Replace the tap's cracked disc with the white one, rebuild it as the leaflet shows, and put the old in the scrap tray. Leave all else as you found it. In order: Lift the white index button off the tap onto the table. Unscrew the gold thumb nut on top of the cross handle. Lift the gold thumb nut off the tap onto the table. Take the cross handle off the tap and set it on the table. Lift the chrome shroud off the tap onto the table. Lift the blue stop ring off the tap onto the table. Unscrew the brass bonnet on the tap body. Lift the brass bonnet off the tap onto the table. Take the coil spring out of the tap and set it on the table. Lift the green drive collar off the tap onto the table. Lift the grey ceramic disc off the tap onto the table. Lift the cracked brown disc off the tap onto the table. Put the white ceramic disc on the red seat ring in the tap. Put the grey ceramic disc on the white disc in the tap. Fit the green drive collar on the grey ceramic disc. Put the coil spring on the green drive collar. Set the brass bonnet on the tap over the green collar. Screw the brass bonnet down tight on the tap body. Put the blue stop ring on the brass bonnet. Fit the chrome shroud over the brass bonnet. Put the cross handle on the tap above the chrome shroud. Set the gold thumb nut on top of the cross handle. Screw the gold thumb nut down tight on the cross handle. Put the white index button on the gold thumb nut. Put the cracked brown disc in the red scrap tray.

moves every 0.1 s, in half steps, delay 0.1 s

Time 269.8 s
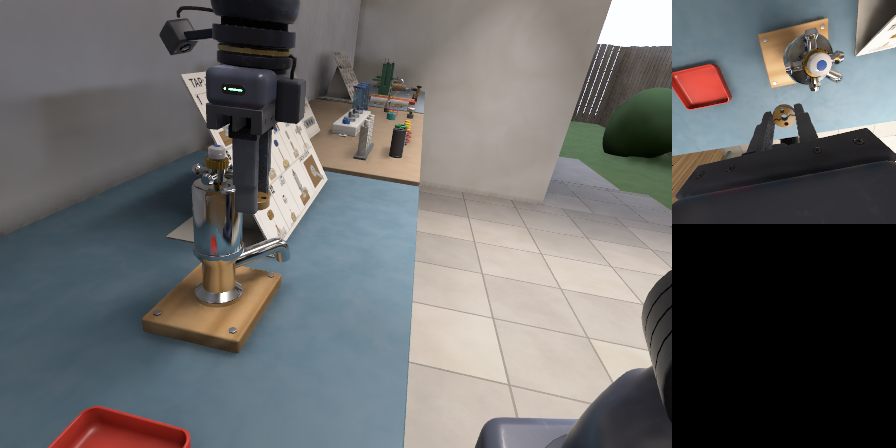C525 R483539344500600500510500600031e552448310

R461500398499494502500
R459502397500494500500
R459504397500494500500
R459506397497494500500
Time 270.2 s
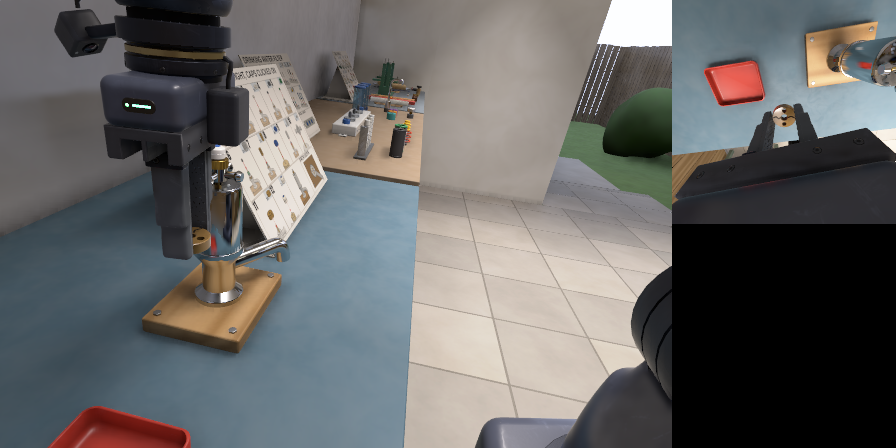C525 R474540321500600501505499600030e550448305

R461510398497494500500
R465516412499494502500
R470526428
R482548458500496500500
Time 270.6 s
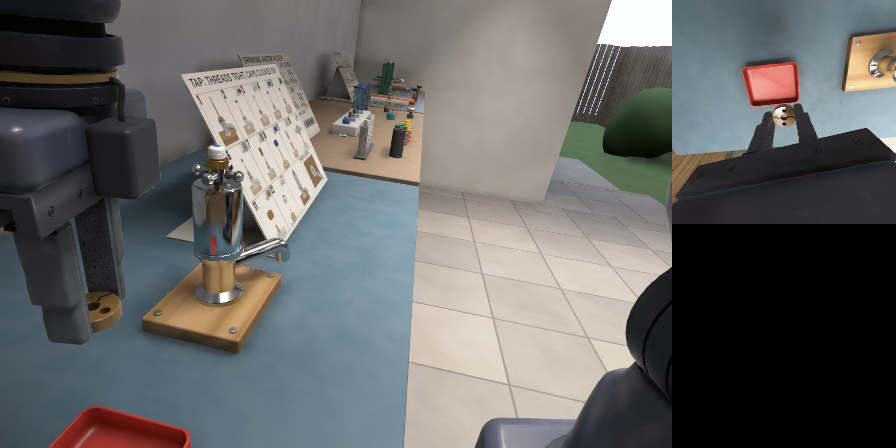C525 R467543301500600501501499600030e544450300

R496570486500496500500
R502592501
R500602503499498502500
R502590501
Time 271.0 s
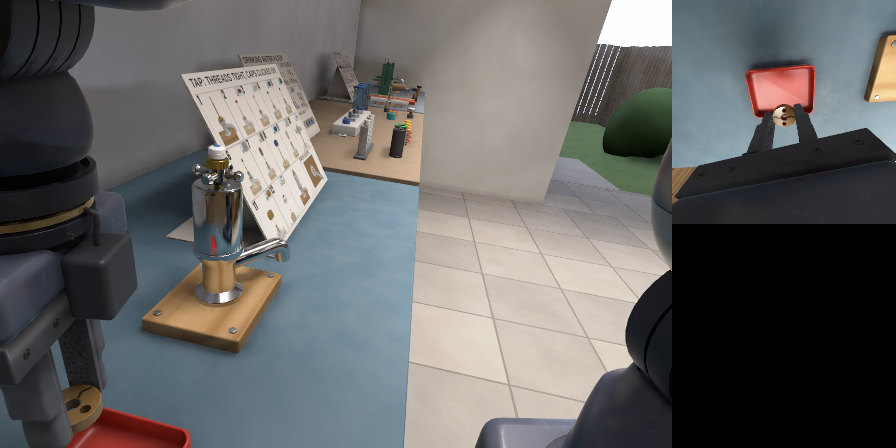C525 R465562297500600500498500600030e533454299

R502570501
R502536501
R502510501
hold
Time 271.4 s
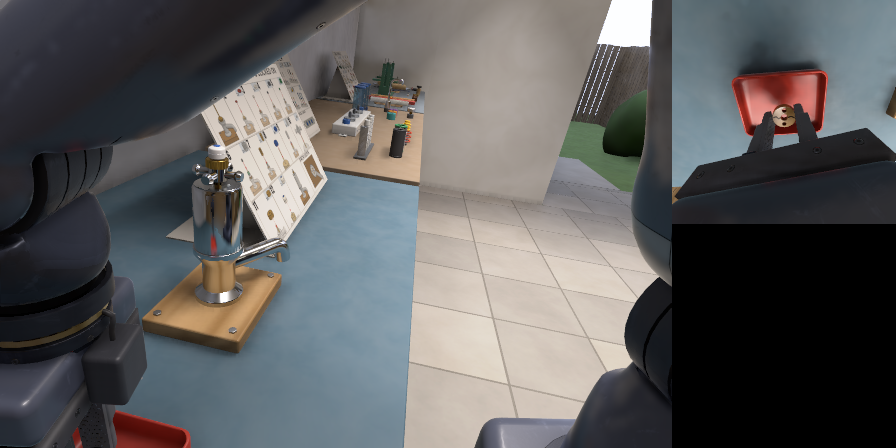C525 R465572297500600500498500600030e527457299

hold
hold
R502520501
R502542501
R502542501
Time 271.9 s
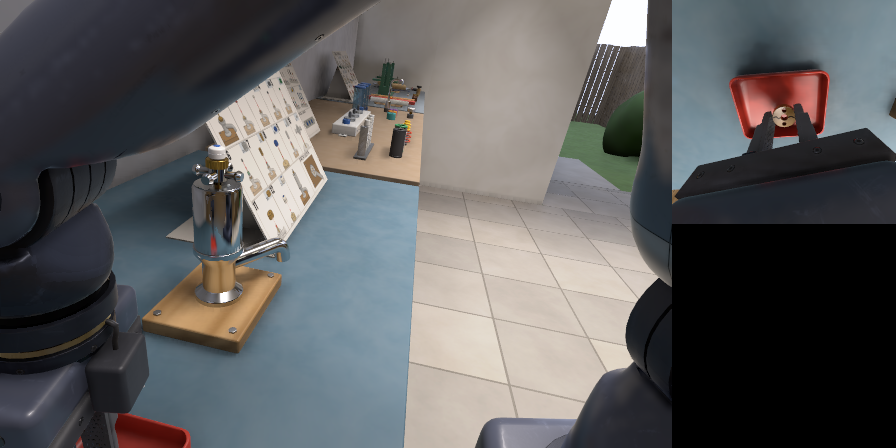C525 R465577297500600500498500600030e524459299

R503528500
R503514500
R502504501
hold
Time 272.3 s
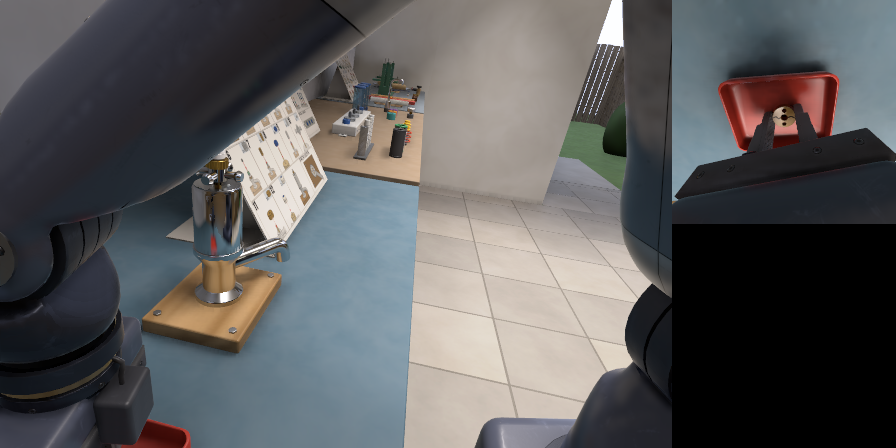C525 R465581297500600500498500600030e522460299

hold
R502502501500498500513
hold
R500500500500500500500
hold
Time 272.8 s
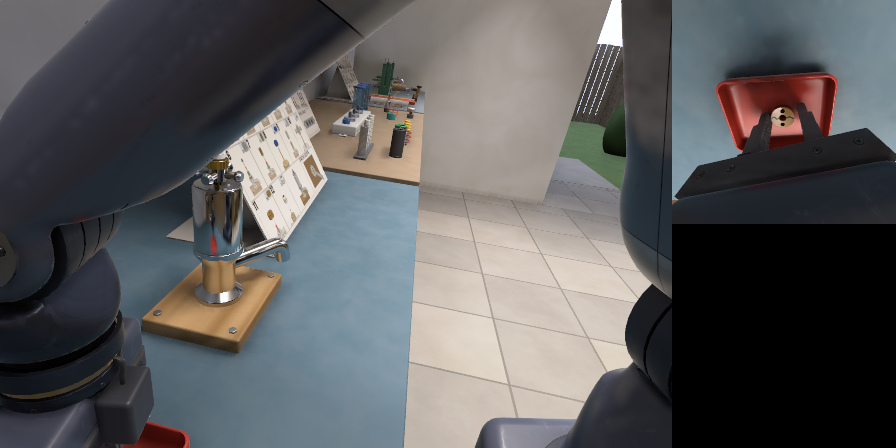C525 R465581297500600500497500600043e522460299

R500486500
R500462503
R506436502500500500517
R514416501
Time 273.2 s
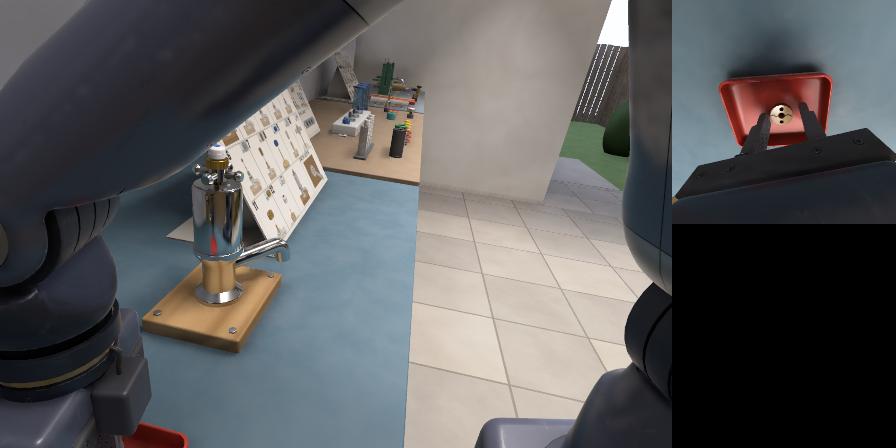C525 R465575297500600500497500600045e527457299

R523406500
R534404502
R538420500
R536436500
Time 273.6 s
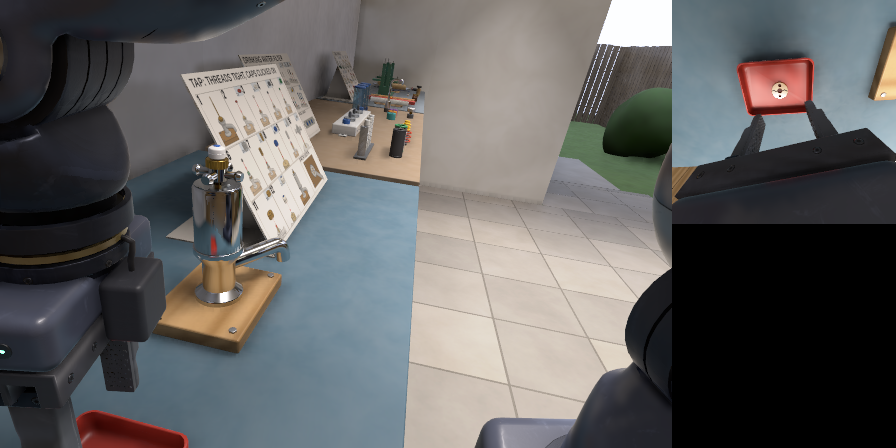C525 R470558297500600500497500600060e539452299

R524458501
R509482502
R502496501
hold
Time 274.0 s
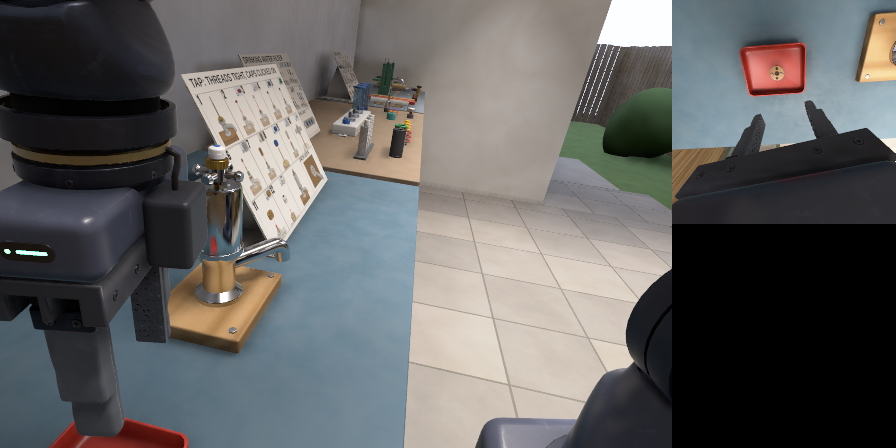C525 R475548297500600500497500600060e548449299

hold
hold
hold
hold
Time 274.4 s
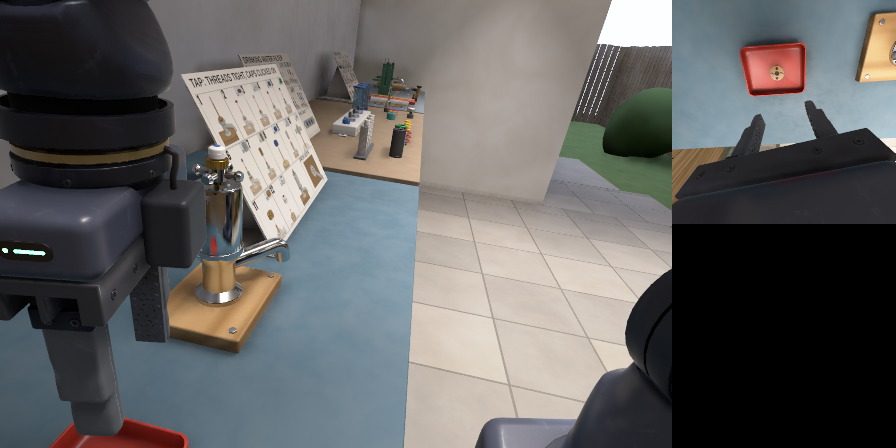C525 R475548297500600500497500600060e548449299

hold
hold
hold
hold
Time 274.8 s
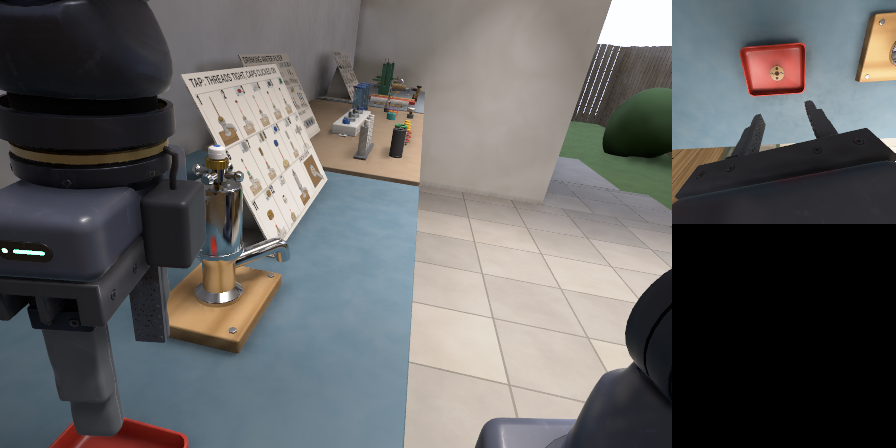C525 R475548297500600500497500600060e548449299

done
